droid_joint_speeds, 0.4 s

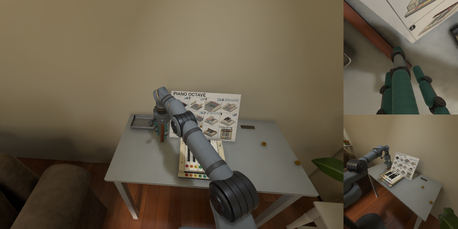R joints -7 -23 79 23 -27 91 -2, 678 285 49, 3 2 -100, 8 -100 -2, 46. Torso joints 739. Base. Camera 23 176 800, 74 6 -67, 8 -100 0

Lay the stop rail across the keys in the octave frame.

[0.03, -0.03, 0.05, 0.00, 0.02, -0.06, 0.03, 0.64, 0.000, 0.000, 0.000, 0.000]
